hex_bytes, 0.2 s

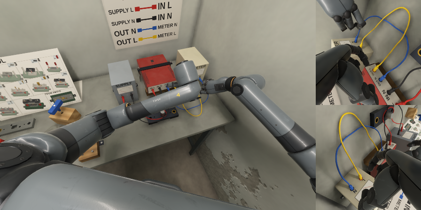R 273 504 492, 6 51 86, -93 34 -13, 28, tips 17 16 108, 27 76 109, 6 44 75, -13 40 67. L 88 484 465, -51 74 44, -84 -30 -45, 27, tips 17 -16 107, 27 -77 109, 6 -44 75, -13 -40 67. Base. Head 12 55. Camera 635, 0 82 58, 100 0 0

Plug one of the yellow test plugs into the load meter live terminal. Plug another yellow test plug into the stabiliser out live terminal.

done
